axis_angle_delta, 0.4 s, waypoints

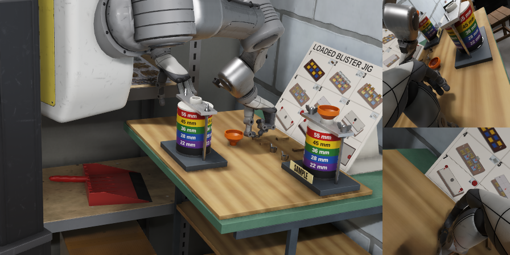R 768 36 22, 4 0 -100, 98 -22 4, 4, tips 17 36 122, 19 66 123, 7 47 80, -11 44 71. L 634 264 85, 1 0 -100, -13 99 0, 64, tips 12 -11 134, 25 -91 136, 7 -91 135, -11 -92 131. Base. Camera -667 -1013 685, 69 63 -34, 69 -72 6

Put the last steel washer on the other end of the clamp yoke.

right position: 0.0 0.0 -0.1; rotation: 0.63 -0.77 -0.12 0.1; gripper: 0.0; thumb: 0.0 0.4 0.0; index: 0.0 -0.4 0.0; middle: 0.0 0.0 0.0; ring: 0.0 0.0 0.0
left position: 0.0 0.0 0.0; gripper: 6.4; thumb: 0.0 0.0 0.0; index: 0.0 0.0 0.0; middle: 0.0 0.0 0.0; ring: 0.0 -0.1 0.0
base: 0.0 0.0 0.0
